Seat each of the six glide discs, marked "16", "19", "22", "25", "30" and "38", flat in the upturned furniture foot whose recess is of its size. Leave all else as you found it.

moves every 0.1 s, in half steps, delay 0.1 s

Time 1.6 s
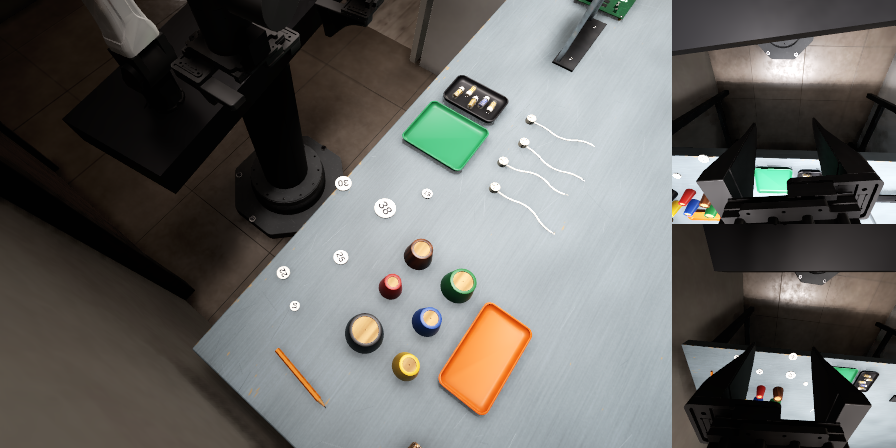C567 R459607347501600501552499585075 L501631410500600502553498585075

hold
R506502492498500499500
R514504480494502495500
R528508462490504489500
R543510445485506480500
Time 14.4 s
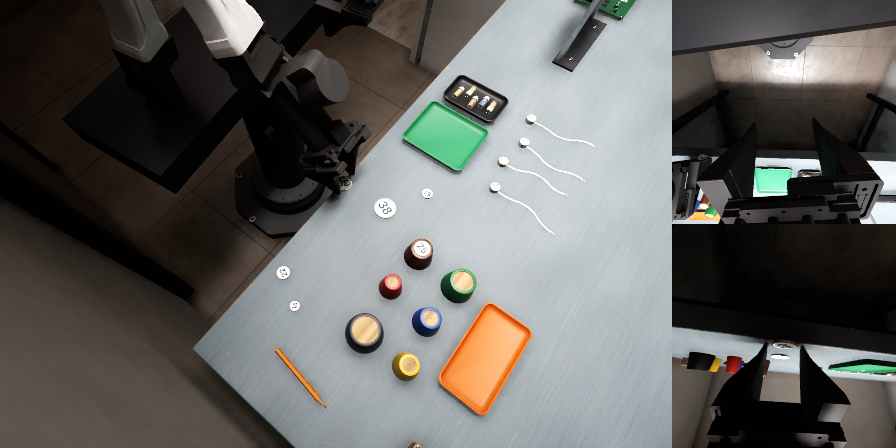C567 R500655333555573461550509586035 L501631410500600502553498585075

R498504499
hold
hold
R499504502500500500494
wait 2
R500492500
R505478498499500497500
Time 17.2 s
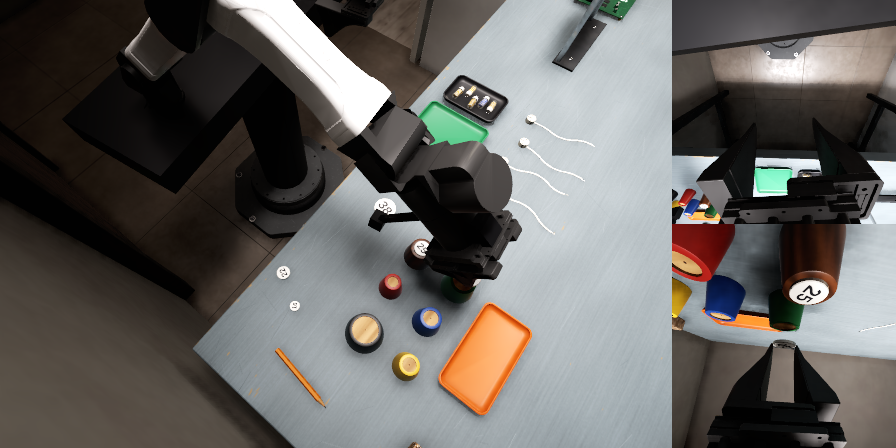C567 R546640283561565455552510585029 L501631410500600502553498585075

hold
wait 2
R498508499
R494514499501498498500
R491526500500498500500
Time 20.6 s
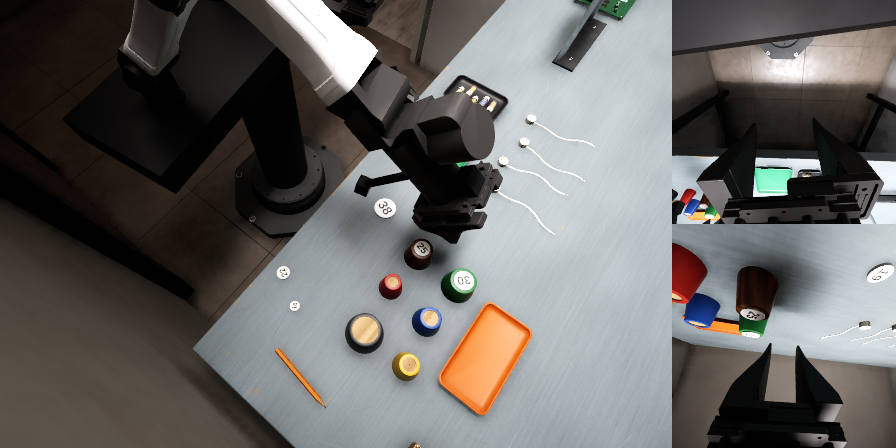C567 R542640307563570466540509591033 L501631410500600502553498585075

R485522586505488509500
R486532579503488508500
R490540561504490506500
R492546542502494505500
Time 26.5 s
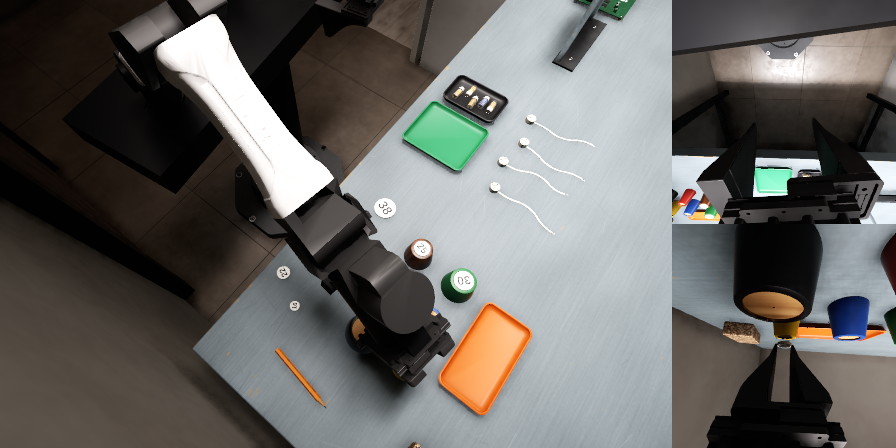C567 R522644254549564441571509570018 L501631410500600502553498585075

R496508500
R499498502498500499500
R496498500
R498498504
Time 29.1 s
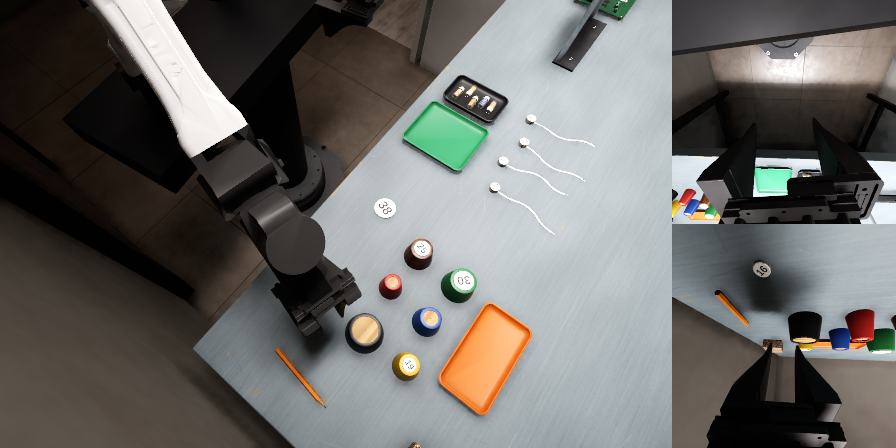C567 R490641271540569440578508562031 L501631410500600502553498585075

R439534534502504501500
R452542529502504501500
R466544522504502502500
R483532512
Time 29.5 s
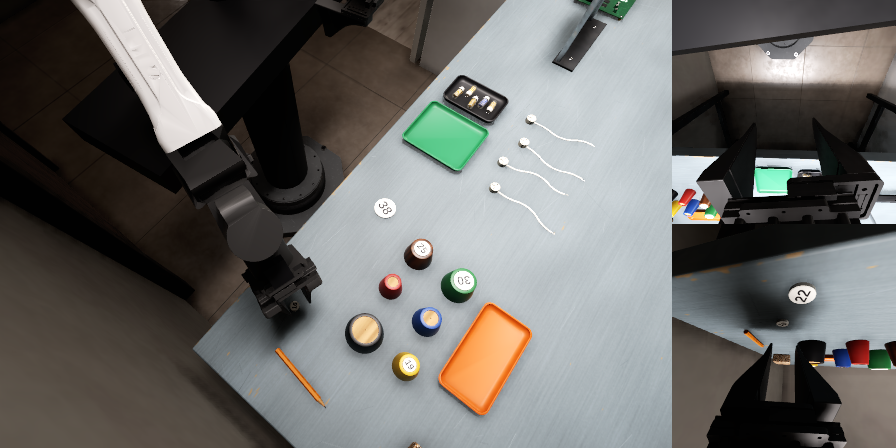C567 R480650276538571440580508560031 L501631410500600502553498585075

R492524503
R495518502
R497516503
R497512503
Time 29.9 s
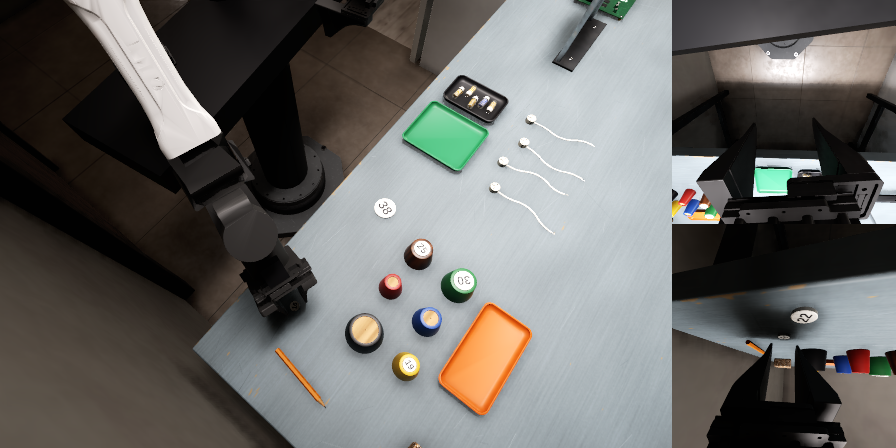C567 R479652277538570440580508560031 L501631410500600502553498585075

hold
hold
hold
R497510503
R496514505
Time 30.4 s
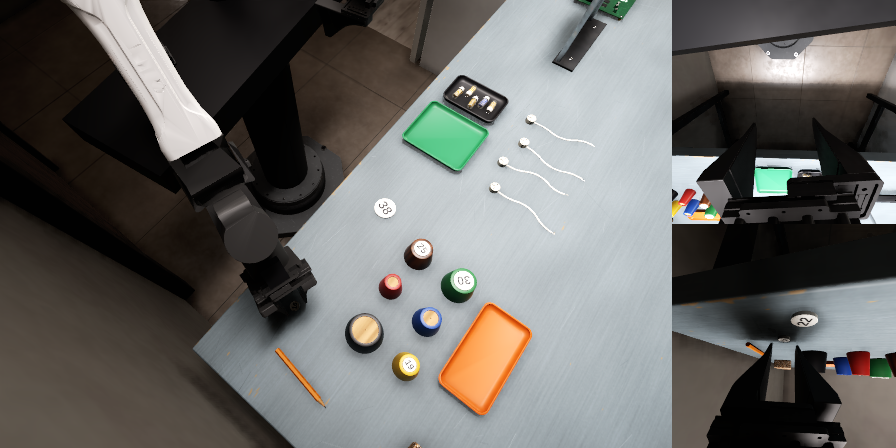C567 R479653277538571440580508560031 L501631410500600502553498585075

R496516505
R497514503
R497510501
hold
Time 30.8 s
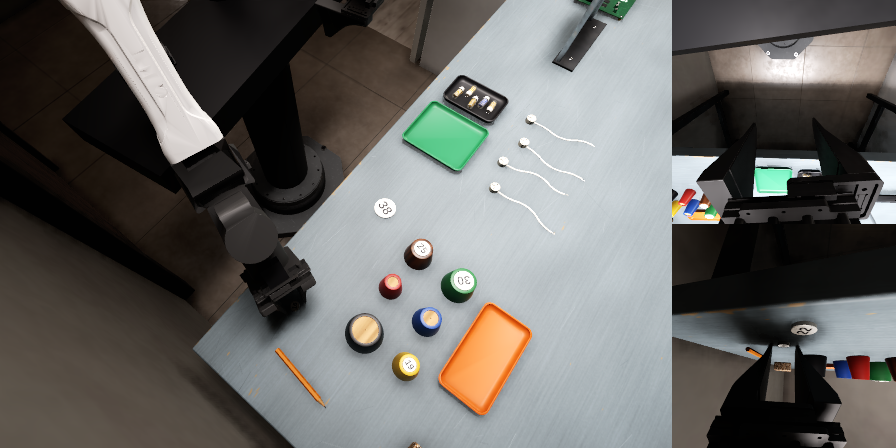C567 R478655277538571440580508560031 L501631410500600502553498585075

hold
R497506501500500500481
hold
hold
hold
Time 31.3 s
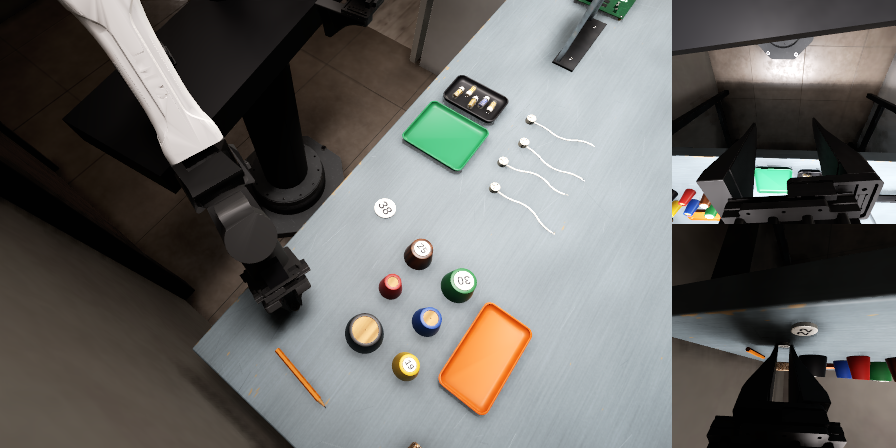C567 R478655277538570440580508559015 L501631410500600502553498585075

hold
R497508501502500501496
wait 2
R501492498500500500500
R503476497498500499500
R510462498499498497500
R523450502498496495500
R545442503494492493500
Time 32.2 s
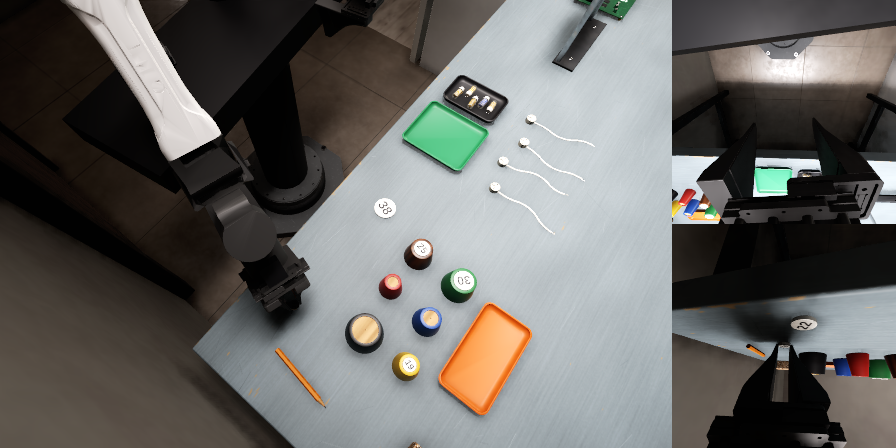C567 R479651277539571441580507560015 L501631410500600502553498585075

R565442507491488491500
R576454510491486491500
R579468514491486491500
R582476513491486491500
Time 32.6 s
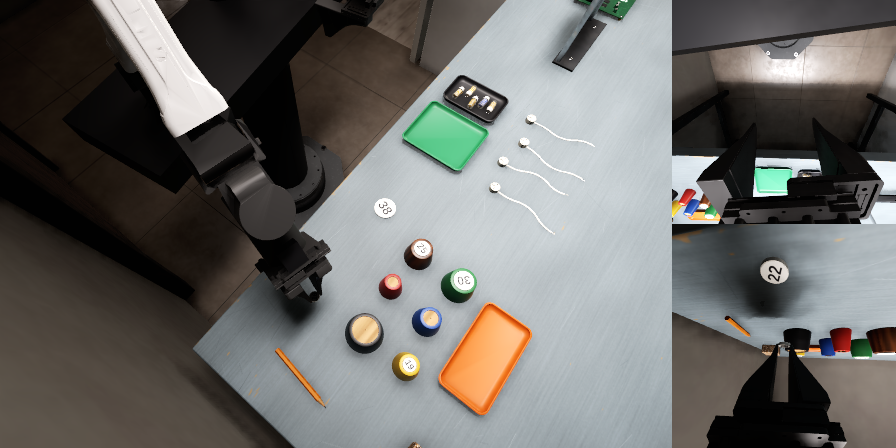C567 R492642279547566441575507566015 L501631410500600502553498585075

R587482511491484491500
R589490512491482491500
R585498512490482493500
R572506511490486493500
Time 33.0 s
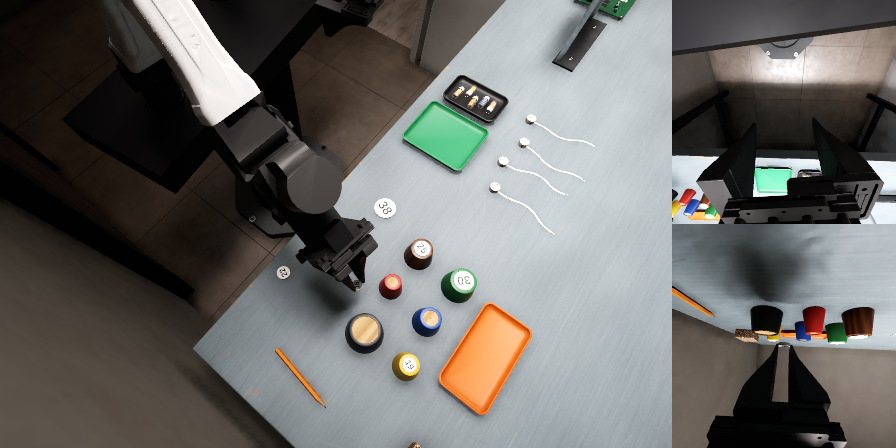C567 R508639282557559443567507574015 L501631410500600502553498585075

R558508507492490494500
R540510505495492496500
R525510503
R513508499
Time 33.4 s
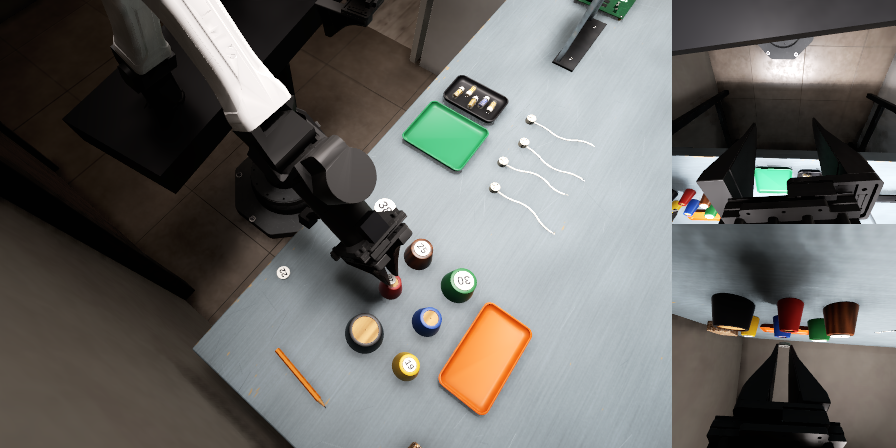C567 R518641284562555444562508578015 L501631410500600502553498585075

R507506499498498499500
hold
hold
hold
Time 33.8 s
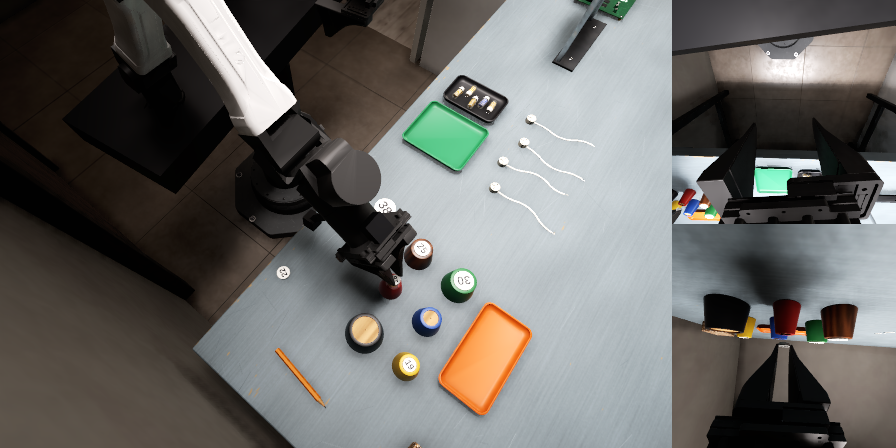C567 R518642284563554445562508578015 L501631410500600502553498585075

R500512500500500500500
R496522500
R497524503
R498518504
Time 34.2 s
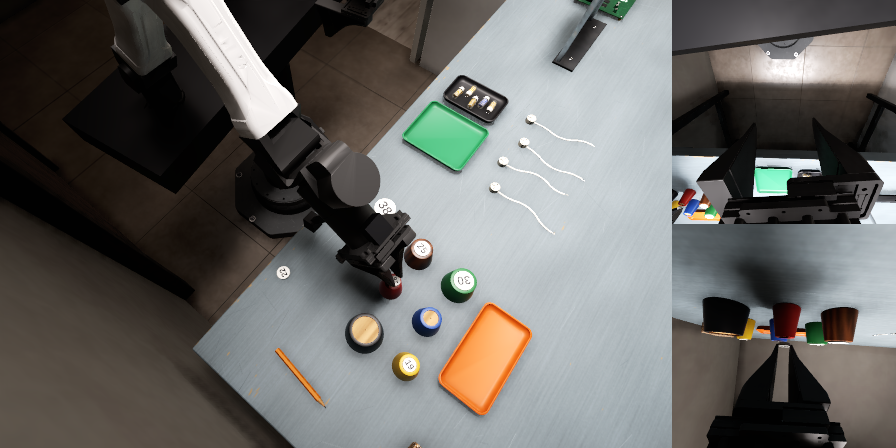C567 R518644284563554444562508578015 L501631410500600502553498585075

R499506502
R496496500498500499500
hold
hold
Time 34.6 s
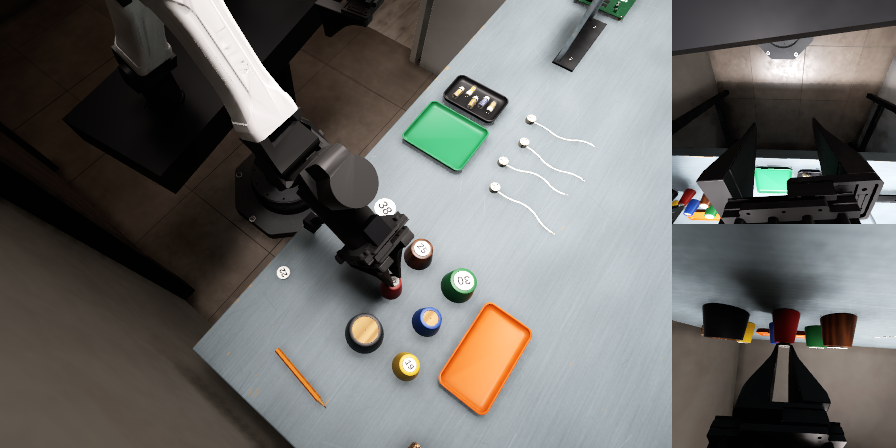C567 R518645284563554444562508578015 L501631410500600502553498585075

hold
R499494502498500499513
hold
R496496498
hold
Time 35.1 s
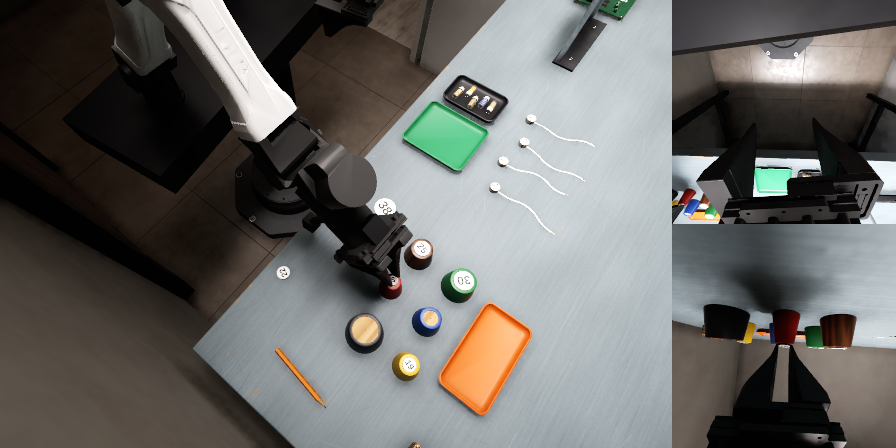C567 R517645284563554444562508578015 L501631410500600502553498585075

hold
hold
hold
hold
hold
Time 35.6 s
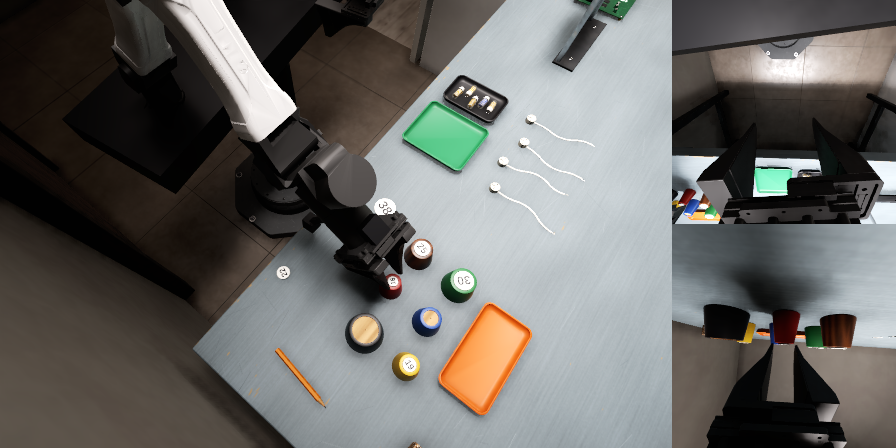C567 R518645284563554444562508578028 L501631410500600502553498585075

hold
R502480501
R504466506500498500524
R504462526501494503500
R503468552504488506500
R505486572505486509500
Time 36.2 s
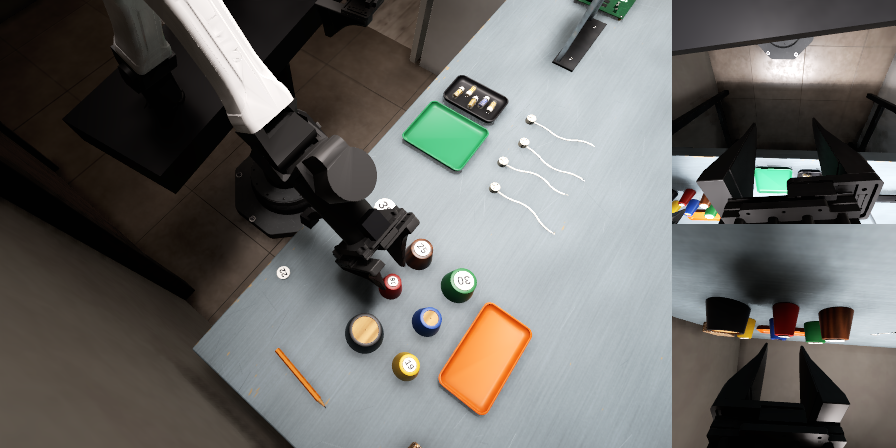C567 R518640288564555446560508579052 L501631410500600502553498585075

R501508581506484511500
R498524582507484514500
R496528582507486514500
R498530582507486514500
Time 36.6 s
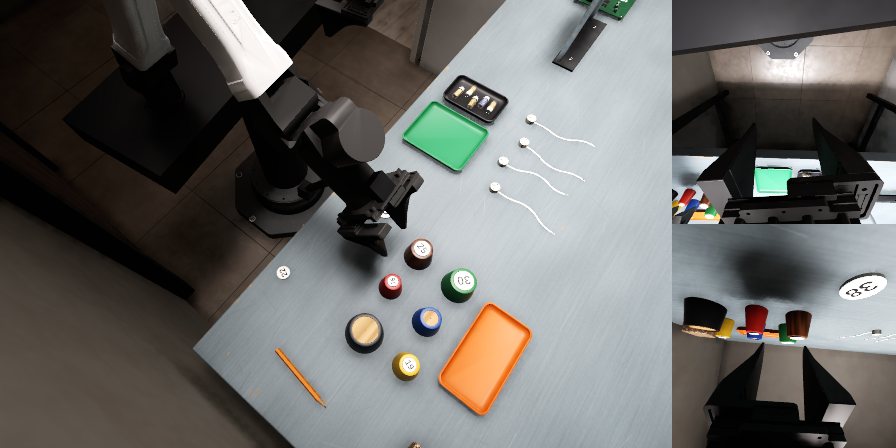C567 R518642303564562455551509585052 L501631410500600502553498585075

R500534579507486514500
R499536565506488511500
R497536549505492509500
R497532531504496506500
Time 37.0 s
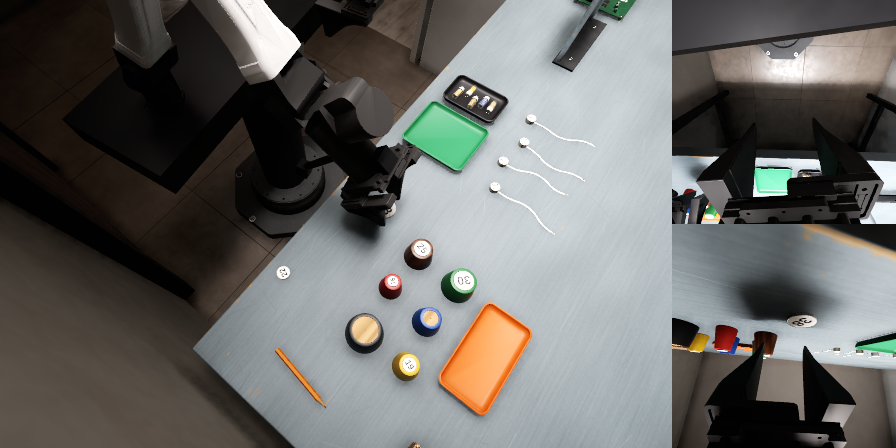C567 R518648317563569464542509590052 L501631410500600502553498585075

R498528519
R498520510501498503500
R498516505
R497510501
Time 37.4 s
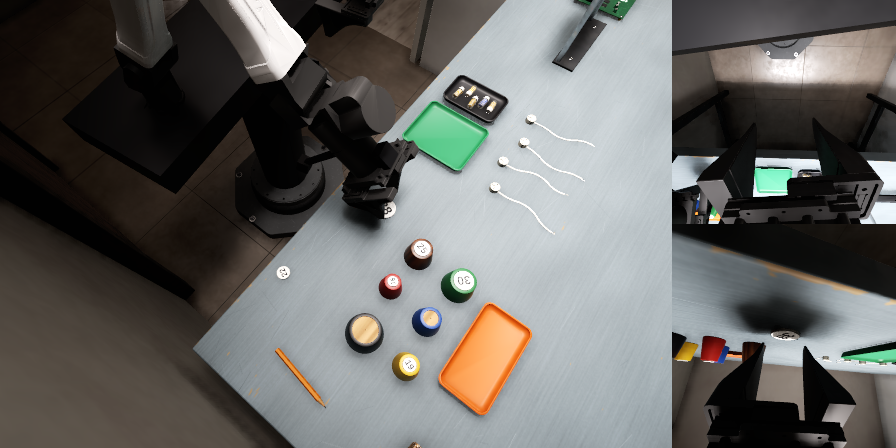C567 R518652320562571466541508591052 L501631410500600502553498585075

hold
hold
R501510503
R499516502
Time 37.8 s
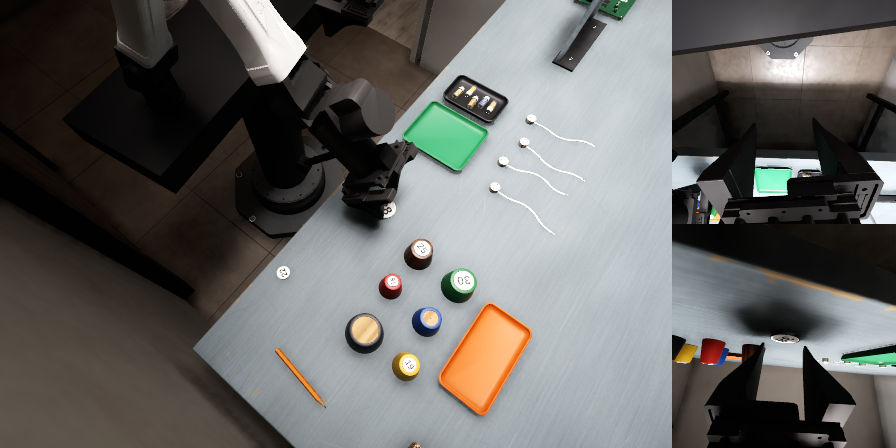C567 R518653320562571466541508591052 L501631410500600502553498585075

R497516501
R499514502
R501510503500500500500
hold
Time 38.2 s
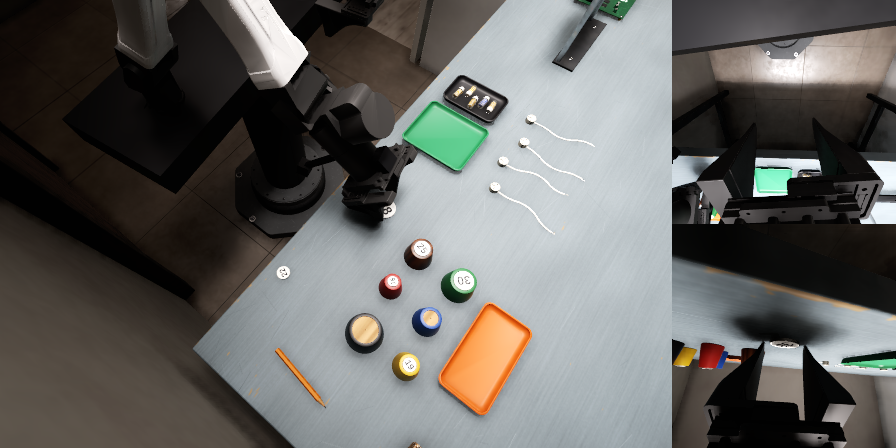C567 R518655320562571466541508591052 L501631410500600502553498585075

R499506502
R499506502500500500481
hold
hold
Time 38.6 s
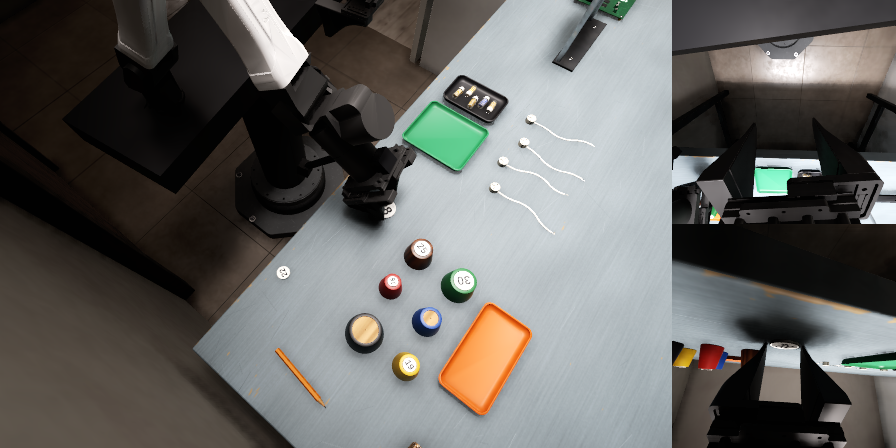C567 R518655320562570466541508591037 L501631410500600502553498585075

hold
hold
R499506502501500503494
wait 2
R501490498498500499500
R502476495499500497500
R500460485499502497500
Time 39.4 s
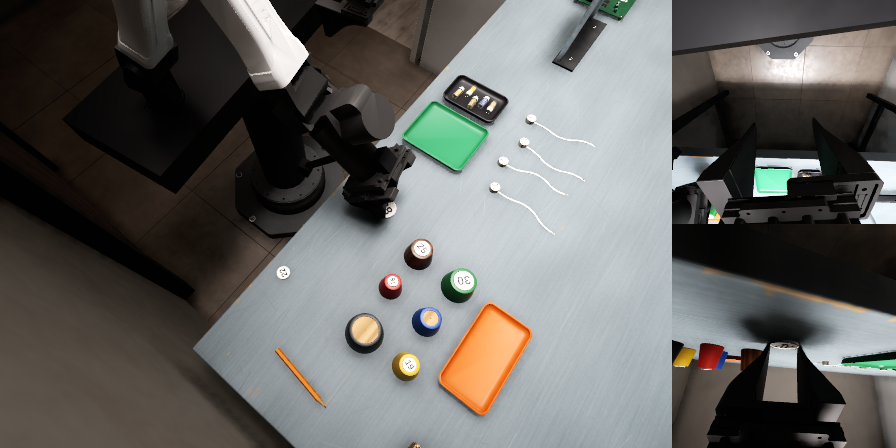C567 R518654320562570466541508591037 L501631410500600502553498585075

R497448472496506498500
R492442446495510496500
R487444426495514496500
R482458413497516497500
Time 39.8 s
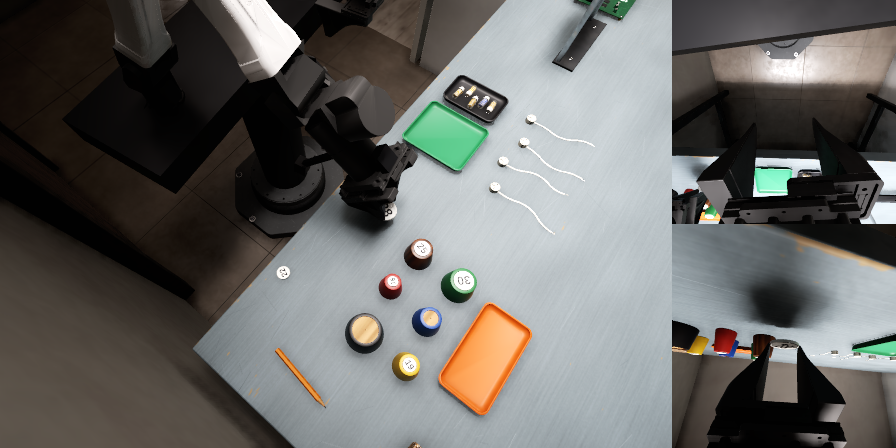C567 R516645311561569461547509588037 L501631410500600502553498585075

R480472412499516497500
R479480410499518497500
R480486408499518497500
R479492410499518497500
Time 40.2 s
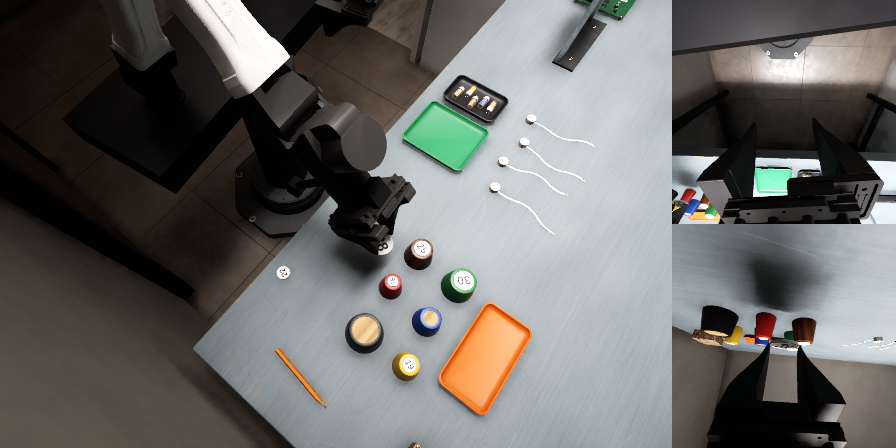C567 R513640293557567453557509582037 L501631410500600502553498585075

R476496408498520499500
R475500405498522499500
R476502408499522497500
R481506421497518497500
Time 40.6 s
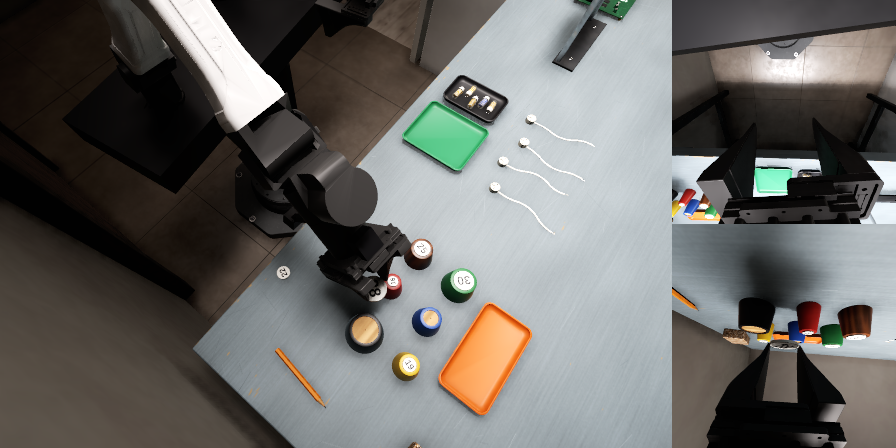C567 R509639275551565444568509573037 L501631410500600502553498585075

R484510438499514497500
R491512456499510497500
R496512470
R497510483
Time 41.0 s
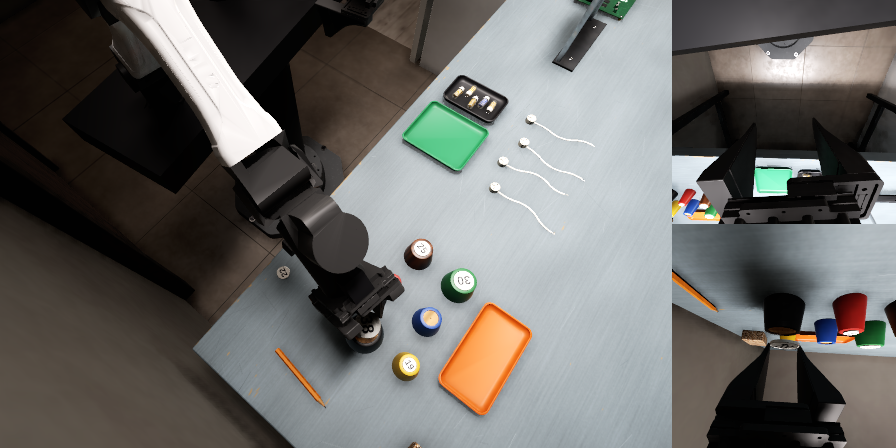C567 R507641266548564440573509568037 L501631410500600502553498585075

R500506491
R501502494498502499500
hold
hold
hold
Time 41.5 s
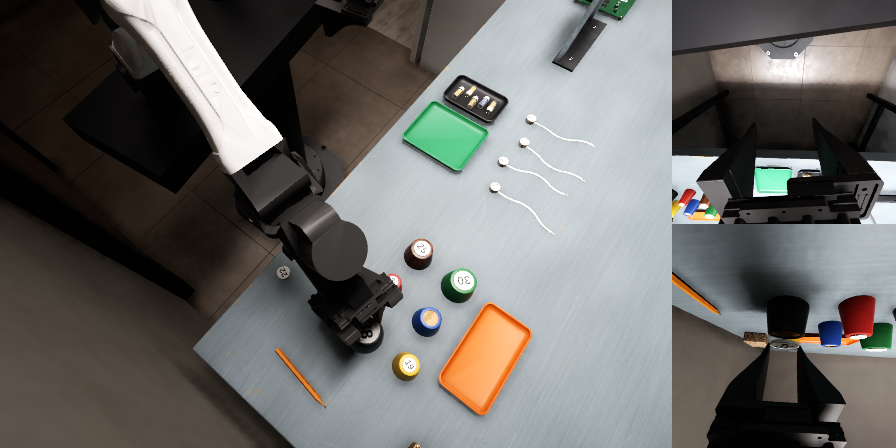C567 R506642266548564440573509568037 L501631410500600502553498585075

R504510500
R508516501500500500500
R502520501
R501516503
R501504503
